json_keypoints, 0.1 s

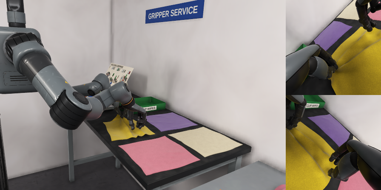R 526 -158 53, 0 2 -100, 98 19 0, 21, tips 13 29 124, 25 66 127, 6 66 126, -13 41 64. L 514 20 50, 0 0 -100, -99 12 0, 0, tips 16 -54 118, 24 -56 124, 6 -62 123, -14 -43 56. Base. Camera 90 -1057 452, 45 86 -24, 89 -45 4
{"right": {"points": [525.8, -161.2, 172.6, 505.8, -162.3, 52.6, 545.7, -154.7, 52.7], "thumb": [13.2, 28.7, 123.9], "index": [25.2, 66.0, 127.0], "middle": [5.6, 65.6, 125.6], "ring": [-13.2, 40.6, 63.8]}, "left": {"points": [514.0, 19.9, 170.1, 504.3, 21.3, 50.0, 524.1, 18.8, 50.1], "thumb": [15.5, -53.5, 118.3], "index": [24.3, -55.7, 124.5], "middle": [5.6, -62.0, 122.7], "ring": [-13.5, -42.6, 56.5]}, "base": [0.0, 0.0, 0.000]}

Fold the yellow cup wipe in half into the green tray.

{"right": {"points": [523.8, -159.9, 170.5, 486.5, -164.4, 50.3, 562.0, -150.2, 50.9], "thumb": [14.9, 8.6, 123.4], "index": [26.8, 82.7, 125.4], "middle": [5.6, 82.7, 124.7], "ring": [-13.3, 40.3, 65.7]}, "left": {"thumb": [20.6, -72.4, 107.2], "index": [23.4, -38.6, 116.9], "middle": [5.6, -52.0, 118.3], "ring": [-13.4, -42.1, 56.8]}}
